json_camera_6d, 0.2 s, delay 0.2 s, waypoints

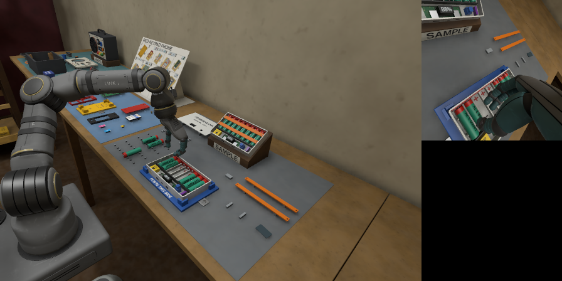R -117 24 769, -32 69 64, 76 59 -26, 22, tips 12 22 104, 20 56 105, 5 57 106. Base. Camera 508, 6 -85 -52
{"arm": {"position": [-0.117, 0.024, 0.769], "rotation": [0.562, -0.408, 0.720, 0.763, 0.592, -0.260], "gripper": 0.022, "thumb": [0.012, 0.022, 0.104], "index": [0.020, 0.056, 0.105], "middle": [0.005, 0.057, 0.106]}, "base": [0.000, 0.000, 0.000]}

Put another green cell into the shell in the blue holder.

{"arm": {"position": [-0.115, -0.032, 0.765], "rotation": [0.018, -0.524, 0.851, 0.908, 0.365, 0.205], "gripper": 0.023, "thumb": [0.012, 0.022, 0.104], "index": [0.020, 0.056, 0.105], "middle": [0.005, 0.057, 0.106]}, "base": [0.000, 0.001, 0.000]}
